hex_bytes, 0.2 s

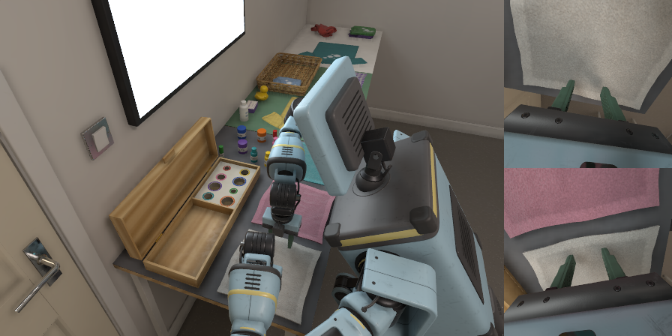R 78 868 666, 1 100 0, 93 -1 -36, 49. L 7 865 490, 0 100 0, 94 0 -35, 49. Base. Camera 899, -1 64 77, 100 2 0

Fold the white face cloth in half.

80280786D8008008008CE80A7FF86B8008008008E3800800800
